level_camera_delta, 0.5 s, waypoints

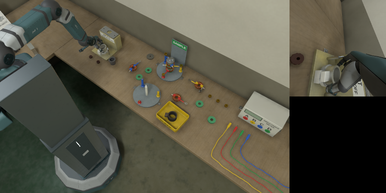R -371 1226 1190, 45 89 6, -12 -1 99, 45, tips 15 5 124, 15 88 126, 6 44 73. Base. Camera 1279, -4 85 52, 100 5 0

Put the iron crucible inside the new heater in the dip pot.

R501465499500500500499t501500500i500501500m500500501 B500500500
